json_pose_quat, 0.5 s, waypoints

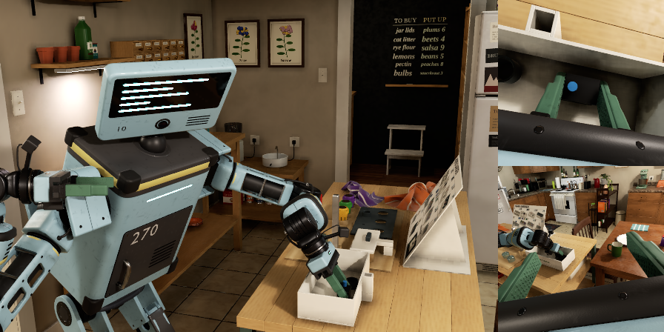R 294 -316 416, 72 69 -7, 69 -71 15, 110. L 575 197 45, 55 16 -82, 27 -96 -1, 39. Base. Camera 1106 -968 703, -56 79 -24, 82 57 -2
{"right": {"position": [0.294, -0.316, 0.416], "rotation": [0.207, -0.655, -0.323, -0.651], "gripper": 0.110}, "left": {"position": [0.575, 0.197, 0.045], "rotation": [0.045, -0.946, -0.127, -0.296], "gripper": 0.039}, "base": [0.000, 0.000, 0.000]}

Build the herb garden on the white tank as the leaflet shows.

{"right": {"rotation": [0.207, -0.656, -0.323, -0.650]}, "left": {"position": [0.576, 0.198, 0.038], "rotation": [0.043, -0.946, -0.126, -0.297], "gripper": 0.000}}
